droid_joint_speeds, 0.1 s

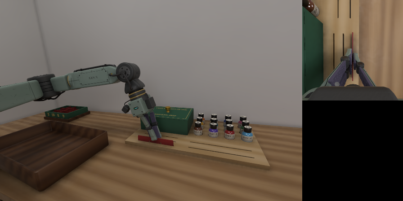R joints -19 93 83 107 -98 -76 8, 616 -354 45, -3 -34 -94, -99 10 0, 2. Torso joints 615. Base. Camera 143 -510 293, 92 31 -23, 31 -95 -6

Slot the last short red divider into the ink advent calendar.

[0.02, 0.12, -0.20, -0.05, -0.16, -0.16, -0.01, 1.00, 0.001, 0.000, 0.000, 0.00]
